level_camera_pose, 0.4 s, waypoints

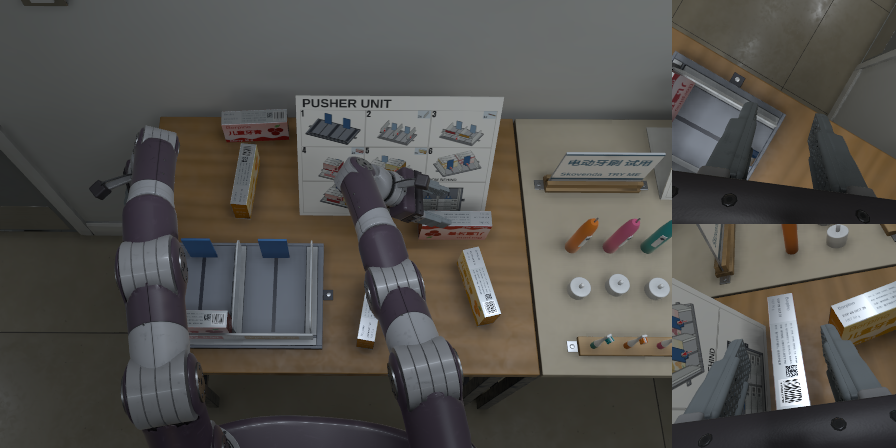R 220 1284 568, 82 58 -1, -1 -2 -100, 62. L -385 1206 520, -39 91 -14, -34 -1 94, 45. Base. Camera 2254, 0 92 38, 100 0 0
R555821392582558499499498400062 L404801380461591486466499594045 B500500500

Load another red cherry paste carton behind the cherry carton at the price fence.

R569836393581558498499499400058
